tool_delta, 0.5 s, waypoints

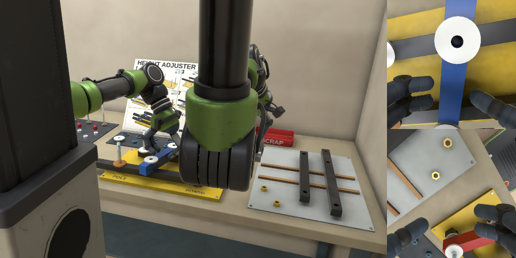R 162 359 782, -3 100 -2, -73 -3 -68, 50, tips 0 -34 131, 12 33 133, -12 33 132. L -84 441 868, -7 100 4, 84 8 -53, 39, tips 0 29 129, 12 -27 131, -12 -27 130. Base. Camera 496, 1 38 93, 100 -2 0

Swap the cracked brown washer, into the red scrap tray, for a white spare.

R500500500500500500501t500500500i500500500m500500500 L508470421500499489512t500506502i500494502m500494502 B500500500
